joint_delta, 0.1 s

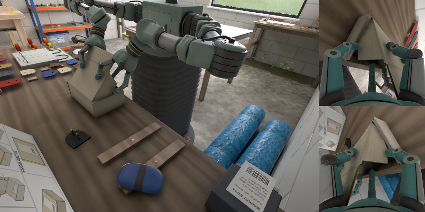R joints 102 34 -101 131 -145 75 67, 484 -33 917, 52 37 -77, -76 -21 -62, 73, tips 0 -47 146, 38 22 146, -37 21 146. L joints 88 49 -85 134 -143 81 49, 482 112 916, 52 -37 -77, 77 -19 61, 74, tips 0 46 147, 38 -22 147, -39 -22 146. Torso joints 262. Base. Camera 768 664 1242, -59 -55 -59, -71 70 6

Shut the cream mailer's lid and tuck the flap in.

R499502499502502502501476t500510499i488493498m510494498 L497501499499501499500497t500496500i500499500m500500500 B500500500
